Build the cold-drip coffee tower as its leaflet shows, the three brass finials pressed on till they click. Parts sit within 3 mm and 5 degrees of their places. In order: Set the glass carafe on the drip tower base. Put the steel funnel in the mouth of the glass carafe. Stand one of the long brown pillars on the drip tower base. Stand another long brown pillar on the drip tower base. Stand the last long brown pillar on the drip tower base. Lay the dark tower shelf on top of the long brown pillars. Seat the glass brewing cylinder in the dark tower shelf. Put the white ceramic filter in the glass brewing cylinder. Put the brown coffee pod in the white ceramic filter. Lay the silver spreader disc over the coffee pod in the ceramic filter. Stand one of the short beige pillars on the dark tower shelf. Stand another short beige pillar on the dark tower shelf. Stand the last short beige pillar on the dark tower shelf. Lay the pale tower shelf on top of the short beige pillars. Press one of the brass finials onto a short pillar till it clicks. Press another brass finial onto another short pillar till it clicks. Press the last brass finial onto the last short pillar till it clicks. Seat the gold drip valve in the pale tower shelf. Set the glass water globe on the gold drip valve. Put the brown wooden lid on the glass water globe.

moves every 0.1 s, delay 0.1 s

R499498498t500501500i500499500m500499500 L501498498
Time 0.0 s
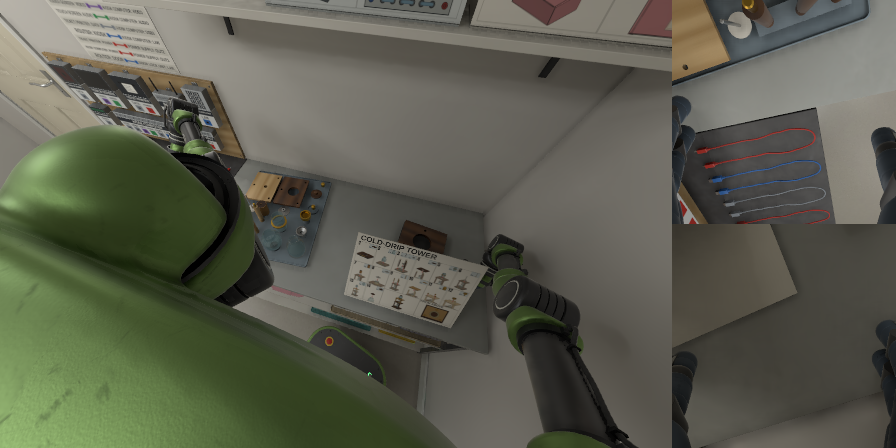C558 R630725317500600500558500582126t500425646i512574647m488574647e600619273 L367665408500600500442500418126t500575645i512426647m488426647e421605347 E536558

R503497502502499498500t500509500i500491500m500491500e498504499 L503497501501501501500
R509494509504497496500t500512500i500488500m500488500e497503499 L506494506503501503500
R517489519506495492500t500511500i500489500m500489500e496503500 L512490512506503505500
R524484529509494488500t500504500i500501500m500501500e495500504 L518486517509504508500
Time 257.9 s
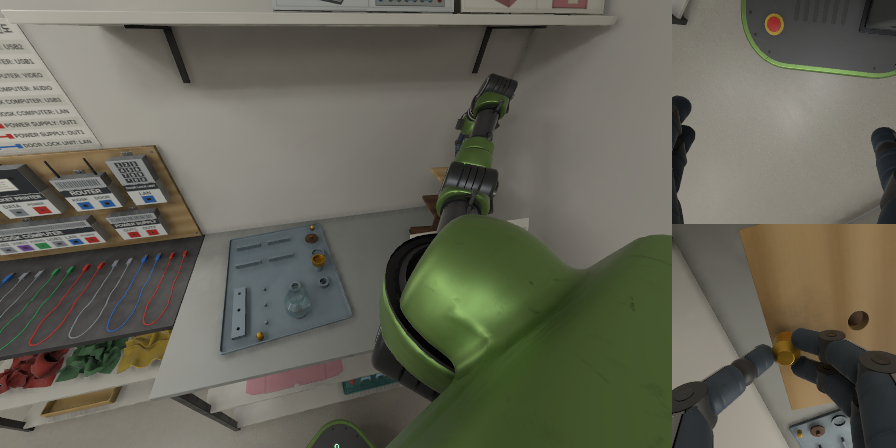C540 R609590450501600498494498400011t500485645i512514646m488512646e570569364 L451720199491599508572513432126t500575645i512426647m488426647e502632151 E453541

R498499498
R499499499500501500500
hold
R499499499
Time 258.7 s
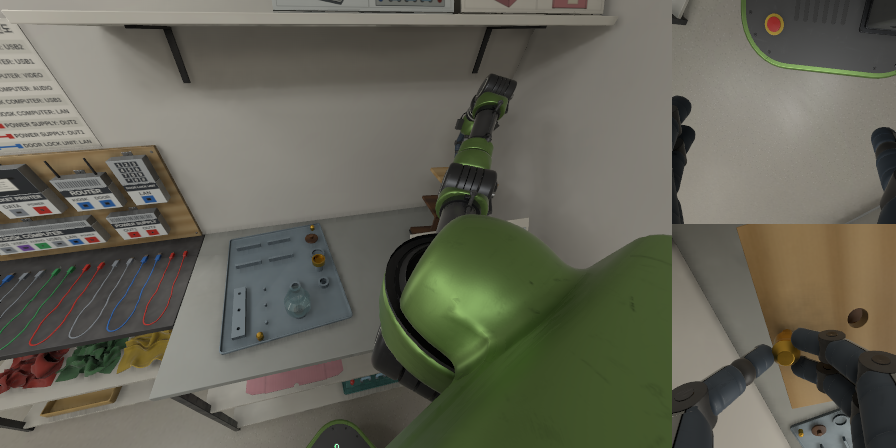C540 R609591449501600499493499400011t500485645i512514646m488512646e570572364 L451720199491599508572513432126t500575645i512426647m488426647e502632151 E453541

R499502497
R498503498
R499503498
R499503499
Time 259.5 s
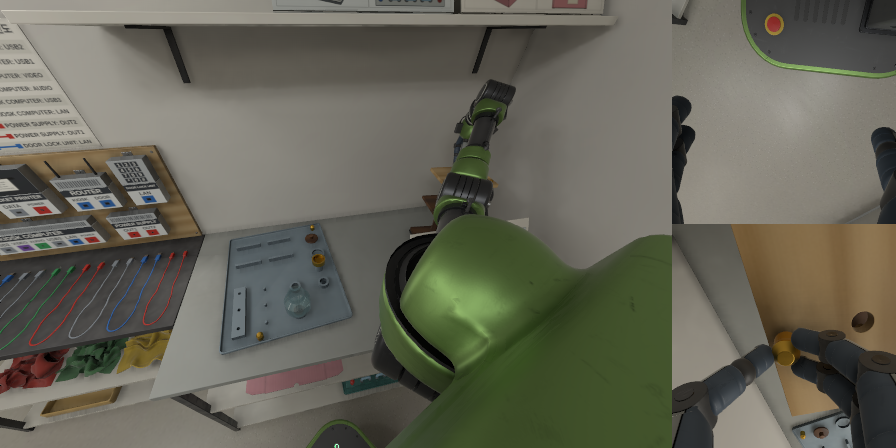C540 R609594449501600500493500400011t500485645i512514646m488512646e570576363 L451720199491599508572513432126t500575645i512426647m488426647e502632151 E453541

hold
R499500499
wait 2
R499501499i500489495m500491496
R499504499t500512495
R499507499
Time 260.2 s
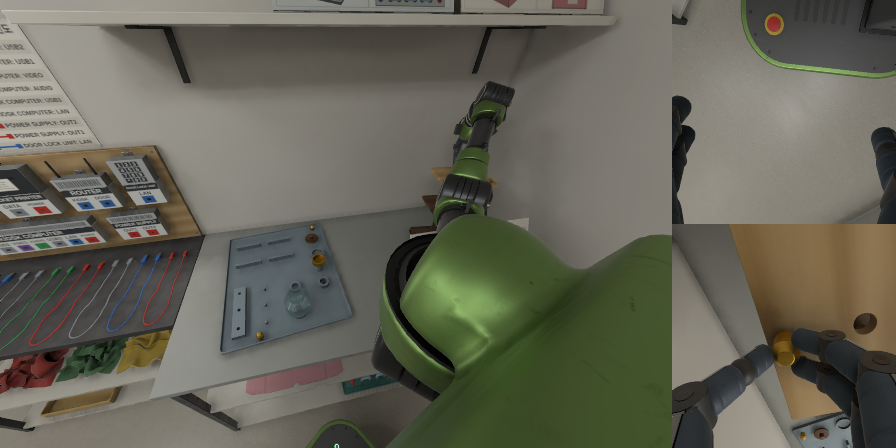C540 R609594449501600500493501400011t500485645i512514646m488512646e570577363 L451720199491599508572513432126t500575645i512426647m488426647e502632152 E453541

R500508499t500515494i500487495m500489496
R500509499t500518492i500485494m500487495
R500510499t500522490i500482492m500484493
R499511499
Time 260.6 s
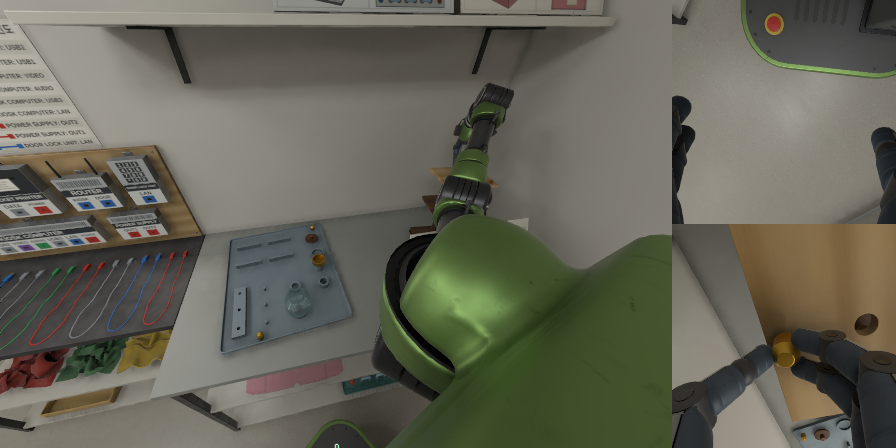C540 R609595450501600501493501400010t500485645i512514645m488512645e570578364 L451720200491599509572513432126t500575645i512426647m488426647e502632152 E453541

R499511500i500481492m500484493
R500512500t500522489m500483493
hold
R499512499t500523489i500481492
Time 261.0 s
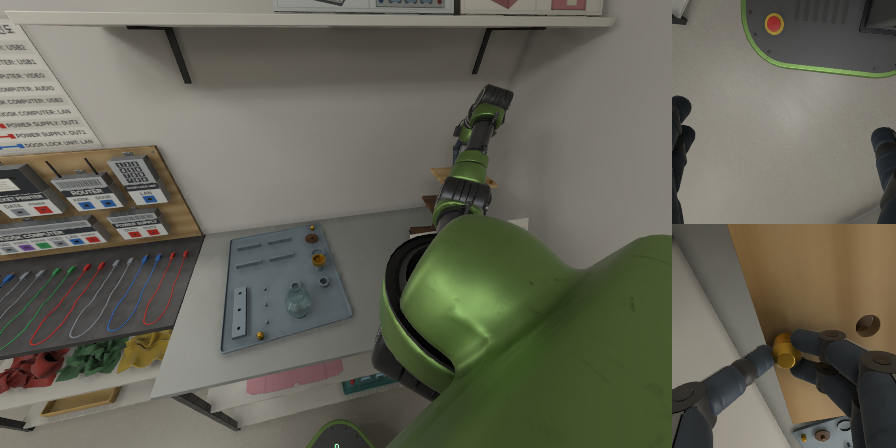C540 R609596450501600501493501400009t500486644i512513645m488511645e570578364 L451721200491599509572513432126t500575645i512426647m488426647e502632152 E453541

Ri500480491
R499512500t500524488i500482493
hold
hold
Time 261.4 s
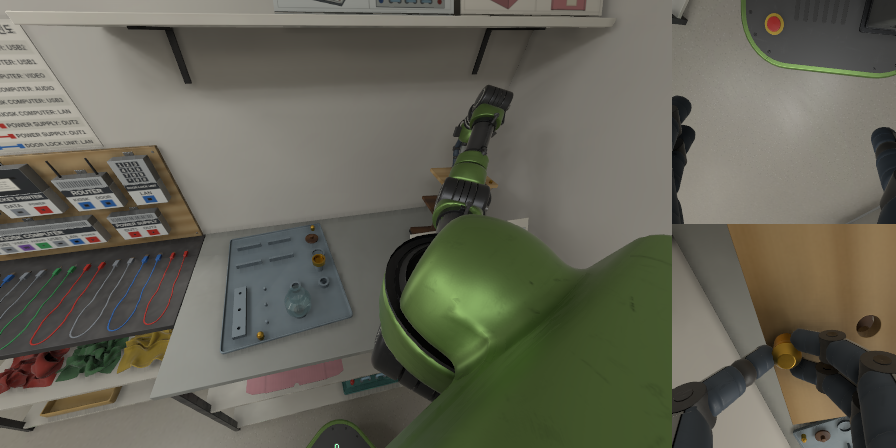C540 R609596450501600501493502400009t500486644i512513645m488511645e570579364 L451721200491599509572513432126t500575645i512426647m488426647e502632152 E453541

hold
R500502500500500500500
R500504500t500518492i500486495m500487495
R500504500499500501500t500506498i500495499m500495499
R499503499t500499500i500500499m500500499
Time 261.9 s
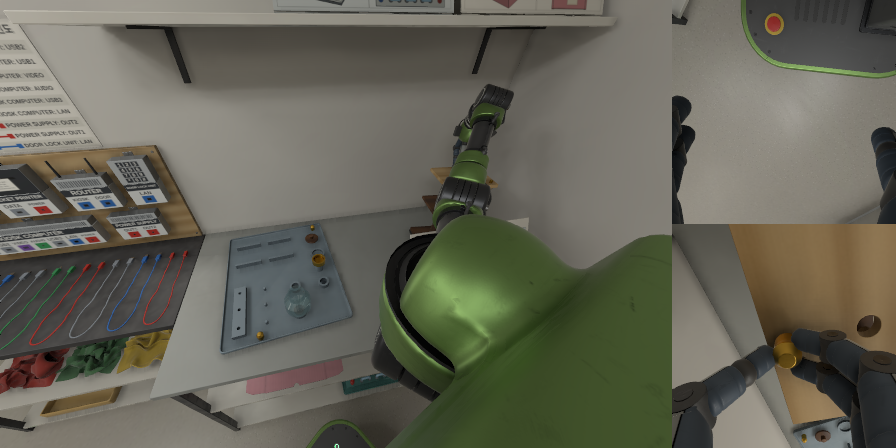C540 R609595450501600501493501400010t500486644i512514645m488512645e570578364 L451720200491599508572513432126t500575645i512426647m488426647e502632152 E453541

R499502498t500498500i500502500m500502500
R499501499500500500500t500497500i500503500m500503500
R499491499t500497500i500504500m500504500
R498478499t500494501i500506501m500508501
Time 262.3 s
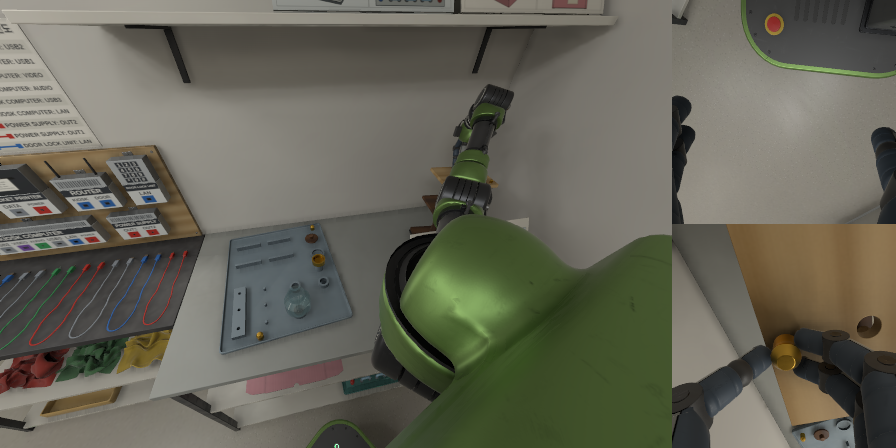C540 R609596449501600500493500400016t500482644i512517645m488514645e570578363 L451720200491599508572513432126t500575645i512426647m488426647e502632151 E453541

R495464498
R491457498500498500500t500495501i500505501m500507501
R479461499501495499500i500503501
R468470500501492499500
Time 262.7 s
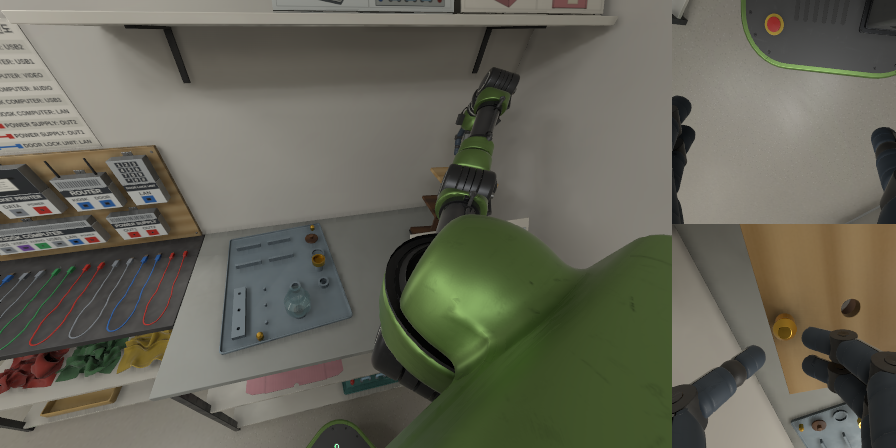C540 R606583449501600501495501400028t500477645i512522646m488522646e569568364 L451720199491599509572513432126t500575645i512426647m488426647e502631151 E453541

R457488501501490499500
R452502501501489499500
R447514501501488499500
R443520501501487499500
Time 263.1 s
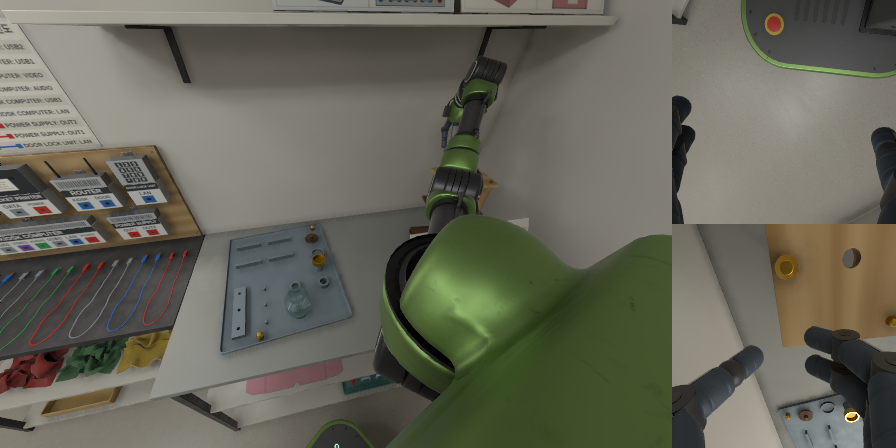C540 R590581450502600503508503400030t500476646i512523647m488523646e562577367 L451720199491599508572513432126t500575645i512426647m488426647e502632151 E453541

R440522501501486499500
R439523501501486499500
R439523501501486500500
R439524501501486500500
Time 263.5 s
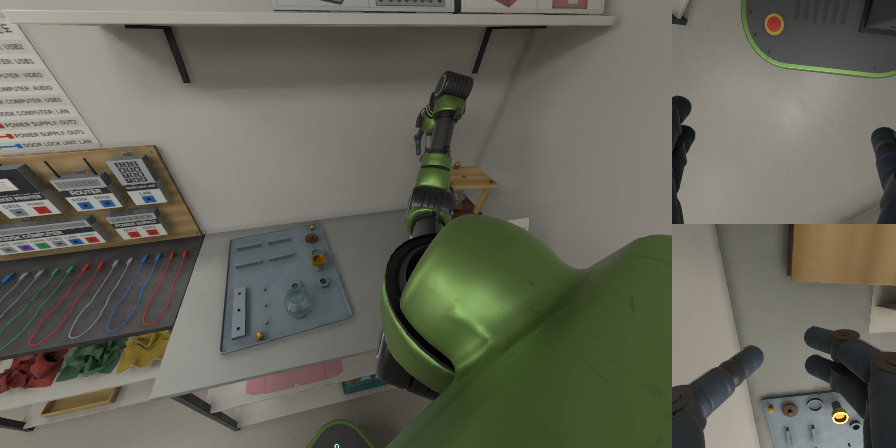C540 R569589451503600505525504403030t500476646i512523647m488523646e552591369 L451720199491599508572513432126t500575645i512426647m488426647e502632151 E453541

R439524500501486500500
R439524501501486499500
R439523501502487500500
R439523501502487500500
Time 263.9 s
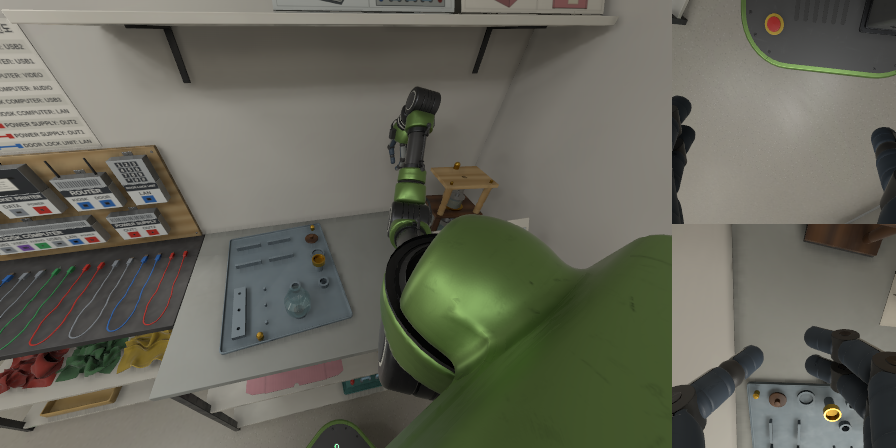C540 R548598451503600507541505409030t500476646i512523647m488523646e541601368 L451720199491599508572513432126t500575645i512426647m488426647e502632151 E453541

R440523500502486500500
R440523500501486500500
R440524501502486500500
R439524501502486500500
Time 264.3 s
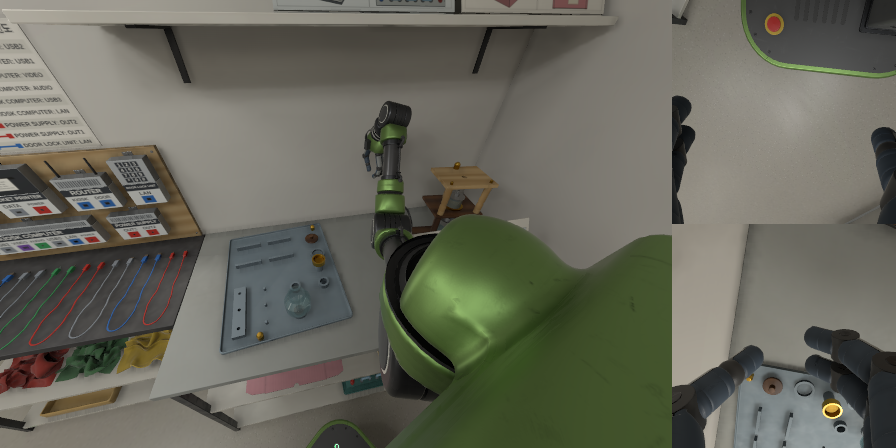C540 R526607452502600510556507417030t500476646i512523647m488523646e531608367 L451720199491599508572513432126t500575645i512426647m488426647e502632151 E453541

R439523501502486500500
R439523500502486500500
R440523501502486500500
R440524500502486500500
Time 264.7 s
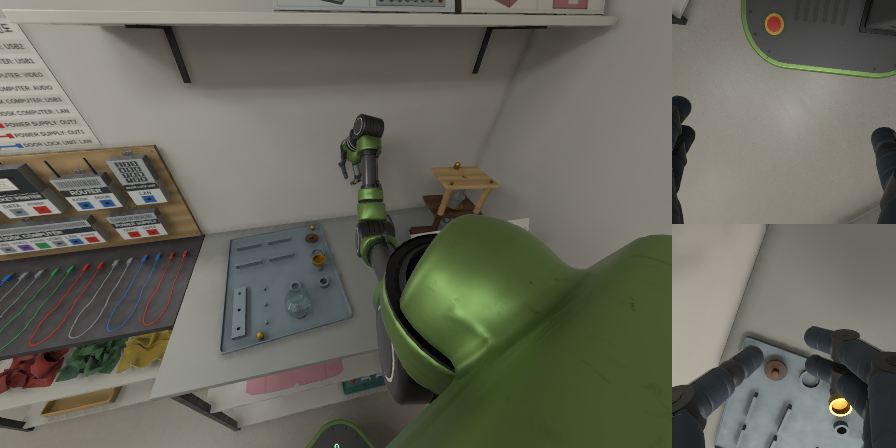C540 R505616453501599512569508428030t500476646i512523647m488523646e521613364 L451720199491599508572512432126t500575645i512426647m488426647e502632151 E453541

R442526501502486500500
R443529500502486501500
R447535500502486501500
R451540500502486501500
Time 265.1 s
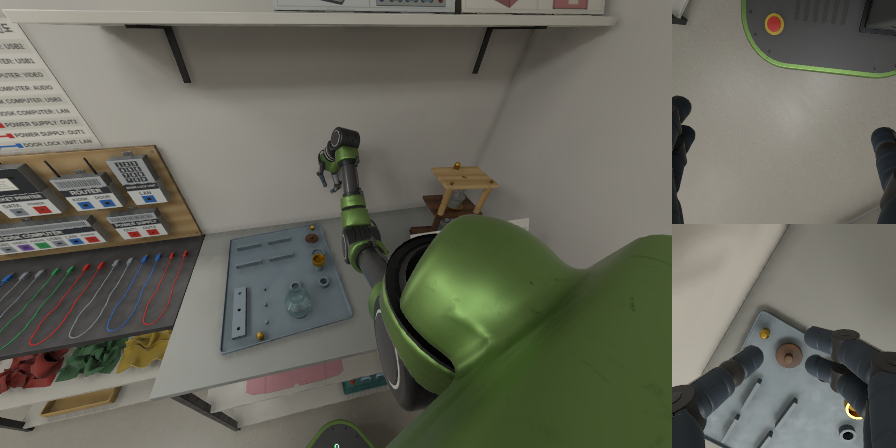C540 R485626454498599514580510441030t500476646i512523647m488523646e512616362 L451720199491599508572512432126t500575645i512426647m488426647e502632151 E453541

R457546500502486501500
R464551500502487501500
R472556500502489501500
R479558500502492501500
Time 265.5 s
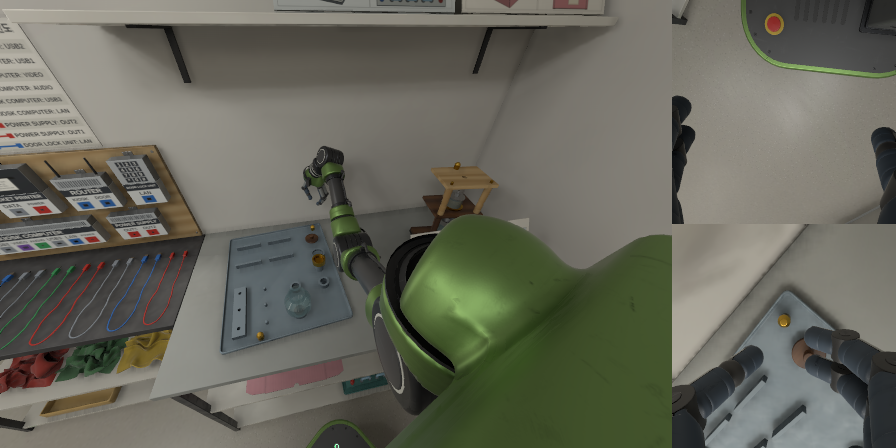C540 R471644454495599515589511455030t500476646i512523647m488523646e508620359 L451720199491599508572512432126t500575645i512426647m488426647e502631151 E453541

R487558499
R493554499501498501500
R497544498
R499531498
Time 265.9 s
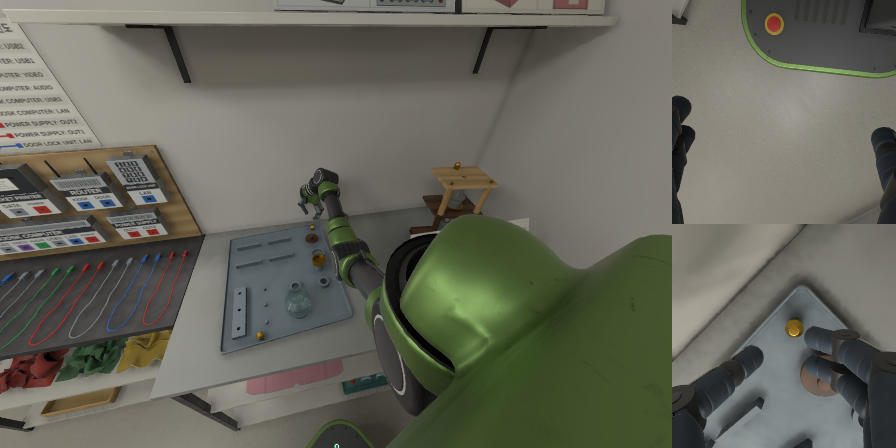C540 R467664454494599516590512459030t500476646i512523647m488523646e507625355 L451720199491599508572512432126t500575645i512426647m488426647e502631151 E453541

R500517498
hold
hold
hold
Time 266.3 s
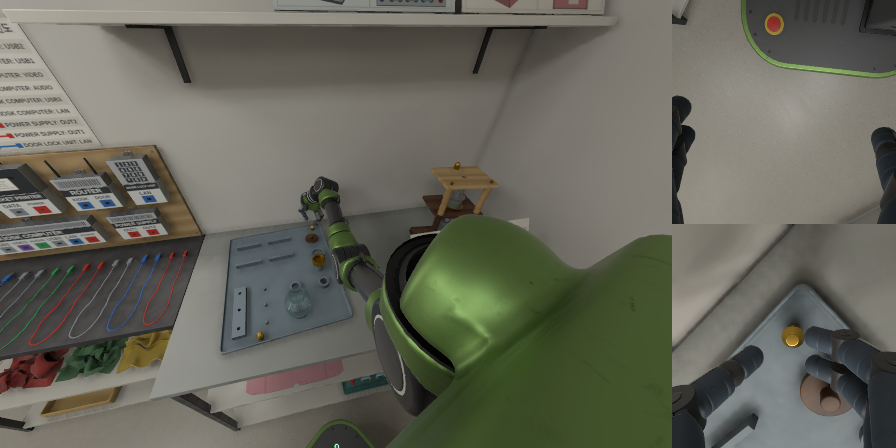C540 R467668454494598516590512459030t500476646i512523647m488523646e507626355 L451720199491599508572512432126t500575645i512426647m488426647e502631151 E453541

hold
hold
hold
R501498499
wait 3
R500505499
R500513499
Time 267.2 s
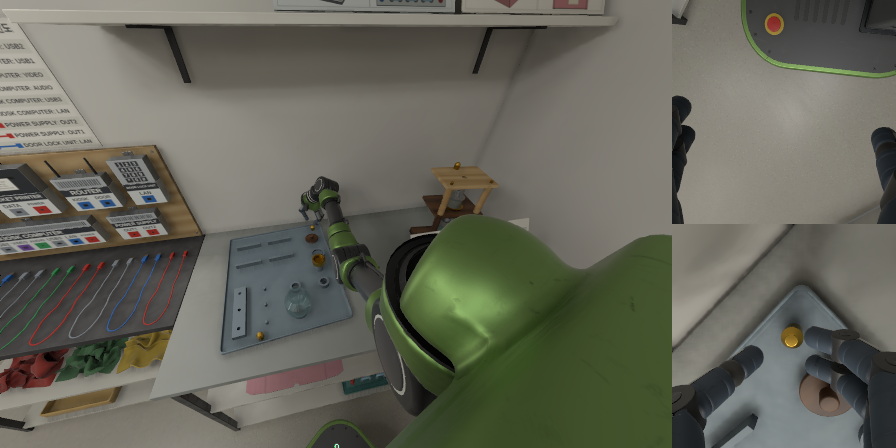C540 R468669454494598516590512459030t500476646i512523647m488523646e507626355 L451720199491599508572513432126t500575645i512426647m488426647e502631151 E453541

R500519499500500499500
R500521499
R500518499
R500514499
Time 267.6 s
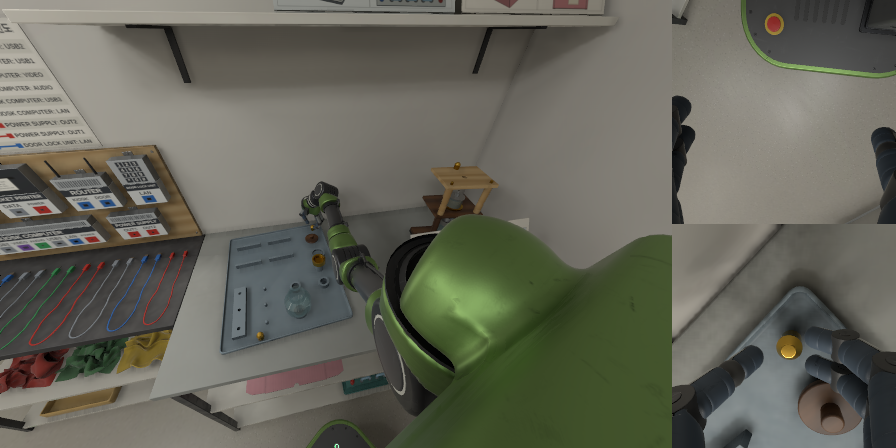C540 R468676454495599516590512459030t500476646i512523647m488523646e507626354 L451720199491599508572512432126t500575645i512426647m488426647e502631151 E453541

R500508498
hold
hold
hold
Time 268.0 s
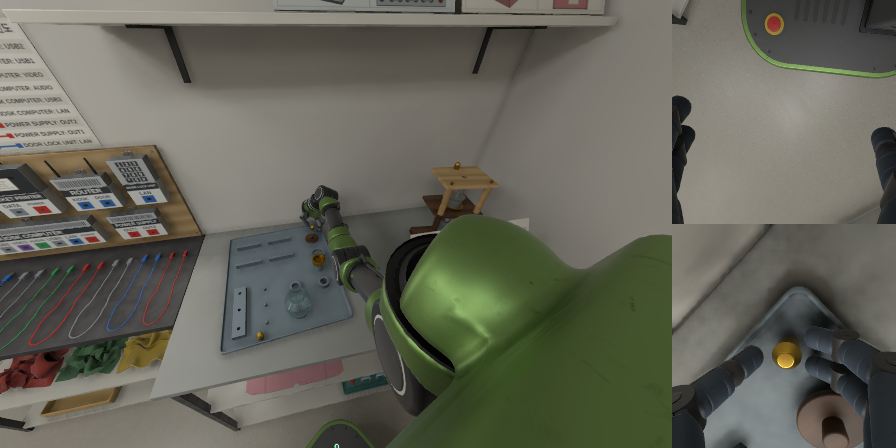C540 R468678454495599516590512459030t500476646i512523647m488523646e507627354 L451720199491599508572512432126t500575645i512426647m488426647e502631151 E453541

Rt500504500i500495500m500496500
Rt500512500i500488500m500489500
Rm500489500
Rt500505498i500496498m500497499
Rt500509496i500492497m500494498
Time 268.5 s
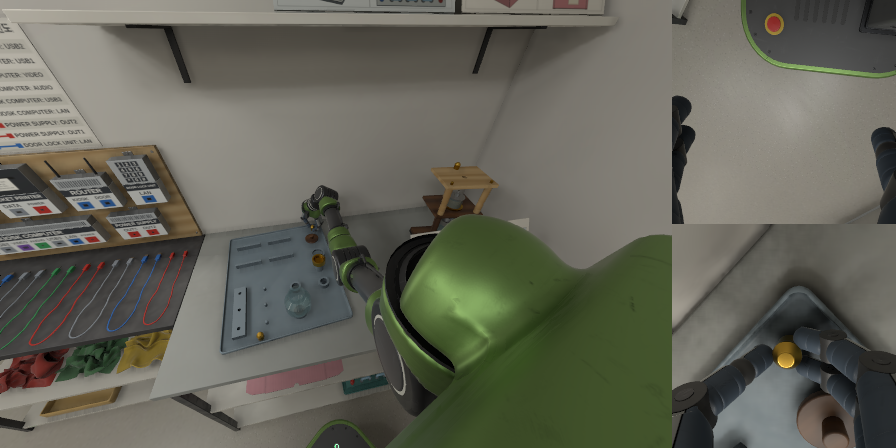C540 R468678454495599516590512459014t500484646i512515647m488515647e507627354 L451720199491599508572512432126t500575645i512426647m488426647e502631151 E453541

Rt500515492i500488494m500490495
Ri500487495m500488495
Ri500487495
R500498499m500488496
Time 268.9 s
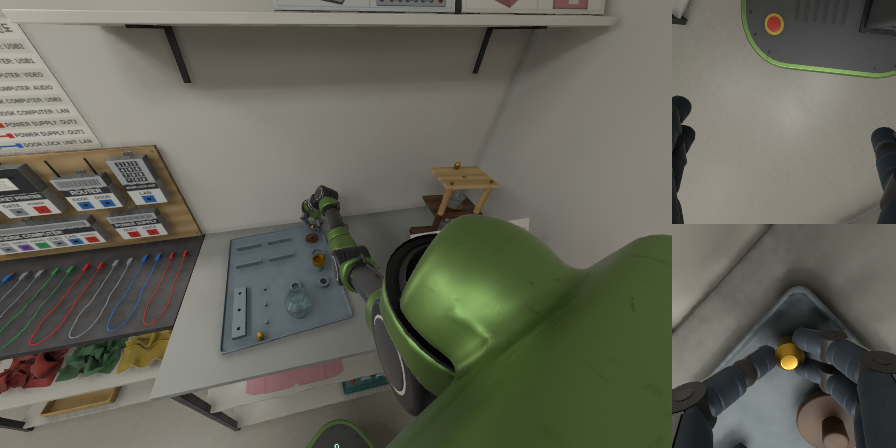C540 R468678454495599516590512459011t500487643i512515646m488514646e507627354 L451720199491599508572512432126t500575645i512426647m488426647e502631151 E453541

Rt500512495
hold
hold
R500488499
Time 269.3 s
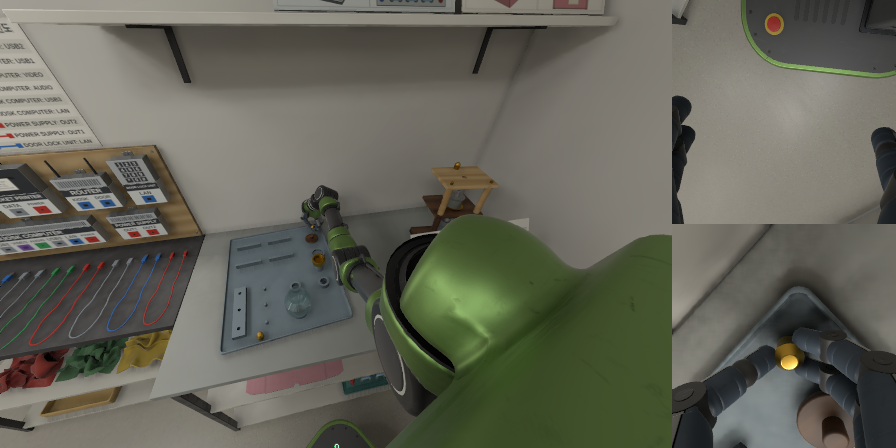C540 R468678454495599516590512459010t500487643i512515646m488514646e507626354 L451720199491599508572512432126t500575645i512426647m488426647e502631151 E453541

R500476499
R500458499
R500447499
R500437499
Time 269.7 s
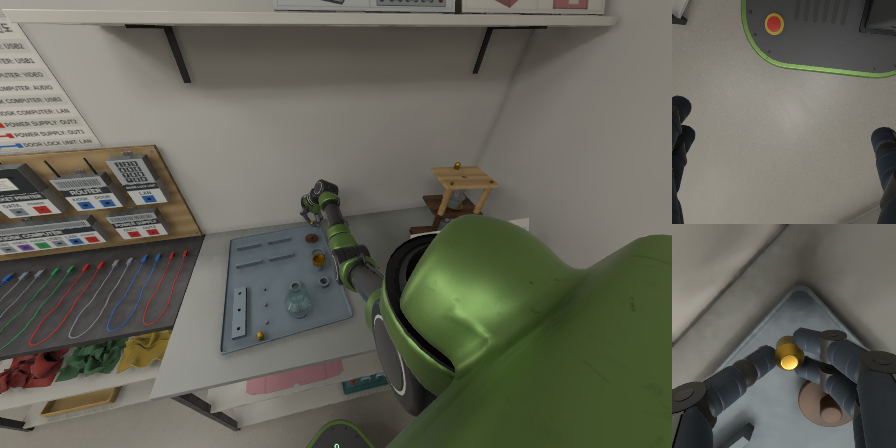C540 R468667454494599516590512459010t500487643i512515646m488514646e507626355 L451720199491599508572512432126t500575645i512426647m488426647e502631151 E453541

R500433499
R500432499
R501431499
R505432499500503500500
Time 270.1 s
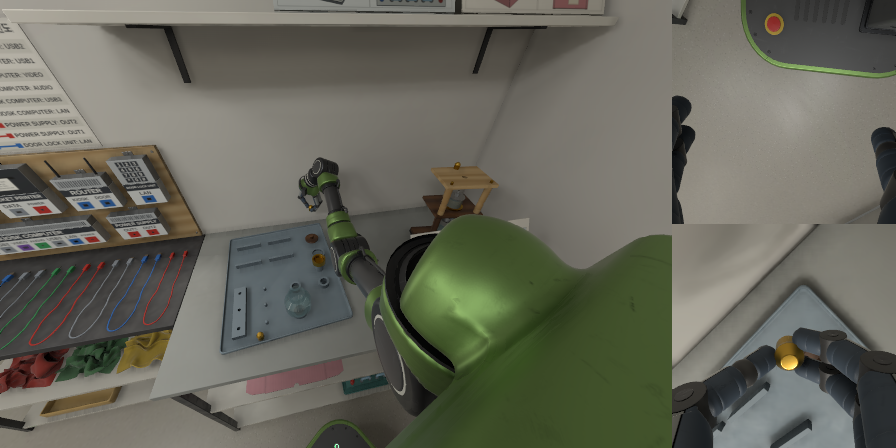C540 R468643454495598516590512459010t500487643i512515646m488514646e506619359 L451720199491599508572512432126t500575645i512426647m488426647e502631151 E453541

R510433499500505500500
R518435499500507500500
R526438499500507500500
R536443499500507500500
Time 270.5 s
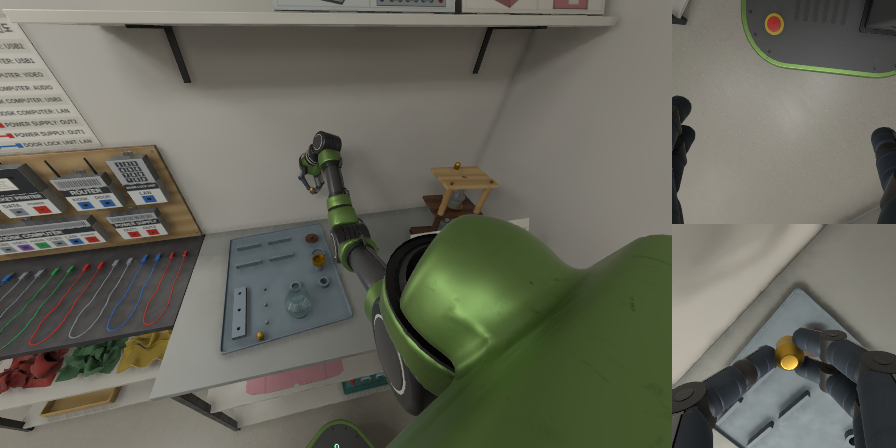C540 R473621455496598517587512453010t500487643i512515646m488514646e507611364 L451720199491599508572512432126t500575645i512426647m488426647e502631151 E453541

R544450499499507500500
R552459500499508499500
R557467500499508499500t500511496i500486495m500488495
R562475499500507499500
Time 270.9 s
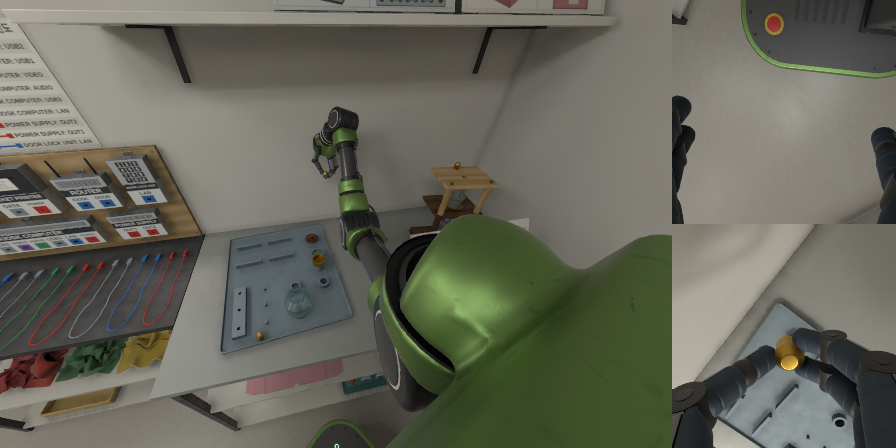C540 R490606455498599517582511445010t500487644i512515646m488514646e515605368 L451720199491599508572513432126t500575645i512426647m488426647e502631151 E453541

R564479499500507500500
R565482499500507500500
R565483499500508500500
R565484498500507499500
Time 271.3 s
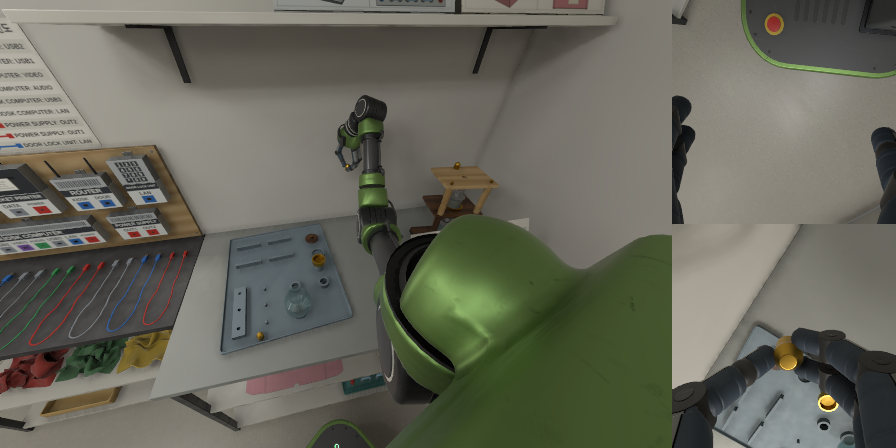C540 R513599455499599517577512438011t500486644i512514646m488514646e526602369 L451720199491599508572513432126t500575645i512426647m488426647e502631151 E453541

R565484496500507499500
R565484494499507499500
R565484492499508499500
R565483490500508499500
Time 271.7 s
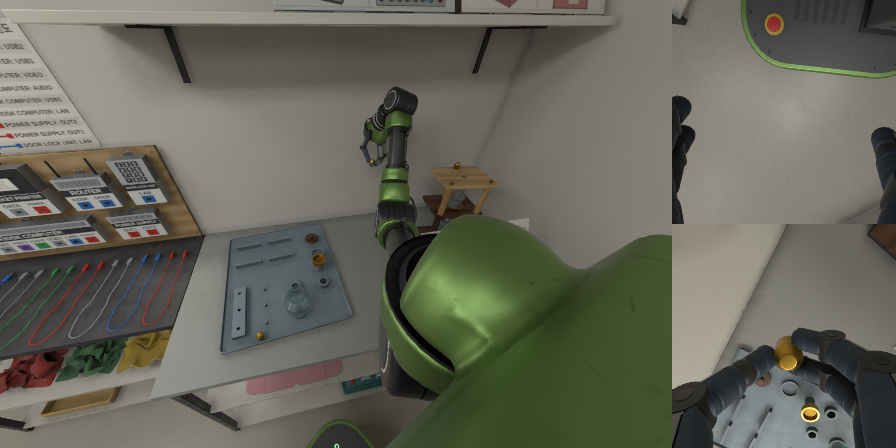C540 R536594454501599516571510431011t500486644i512514646m488514646e538599370 L451720199491599508572512432126t500575645i512426647m488426647e502632151 E453541

R564483488500508500500
R564483486500507500500
R564484484500507500500
R563484482500507499500
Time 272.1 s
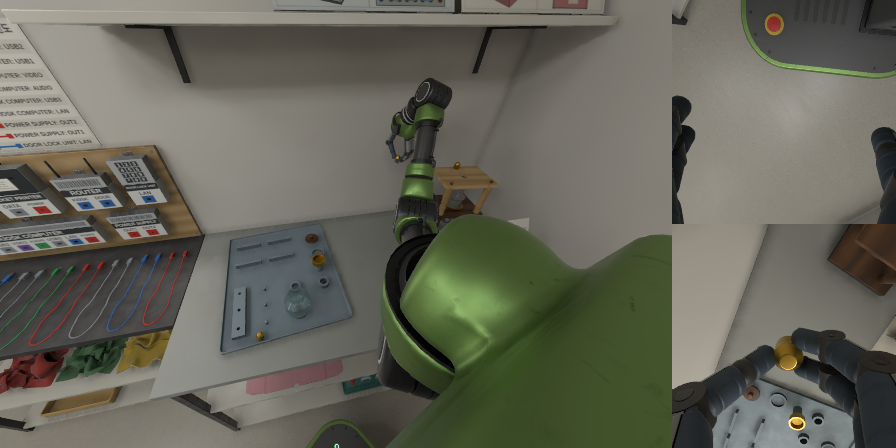C540 R559589450503599516565510425011t500486644i512514646m488514646e551595368 L451720199491599508572513432126t500575645i512426647m488426647e502632151 E453541

R562484481500507499500
R562483479500508499500
R561484477500508500500
R561484475500508500500
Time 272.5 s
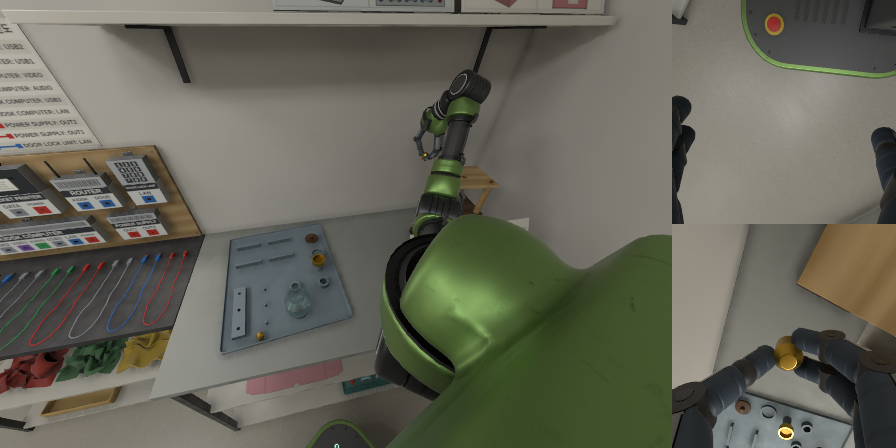C540 R581583443505599515558510419011t500486644i512514646m488514646e563591365 L451720199491599508572513432126t500575645i512426647m488426647e502632151 E453541

R560484474500507500500
R560485473499507499500
R559484473500507499500
R558485474500507499500
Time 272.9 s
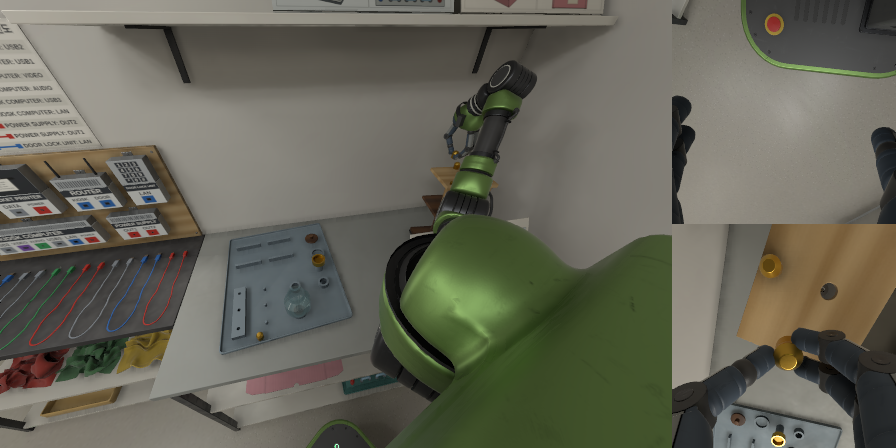C540 R602578435506599514550509414011t500486644i512514646m488514646e575585359 L451720199491599508572513432126t500575645i512426647m488426647e502632151 E453541

R556487475500507500500
R553497476500507500500
R548508478500507499500
R537524483500505499500
